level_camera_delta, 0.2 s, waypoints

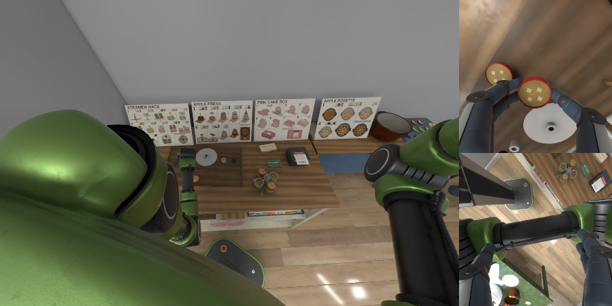R 301 205 18, 0 100 0, 54 0 84, 126, tips 0 -75 146, 12 74 147, -12 74 147. L -246 839 497, 0 100 0, -54 0 84, 43, tips 0 30 145, 12 -29 146, -12 -30 147. Base. Head 33 54. Camera 1706, 0 81 59, 100 0 0

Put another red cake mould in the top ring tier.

R501500500500500500500 L570480490499500499485t500488498i500511497m500511498 B500500499
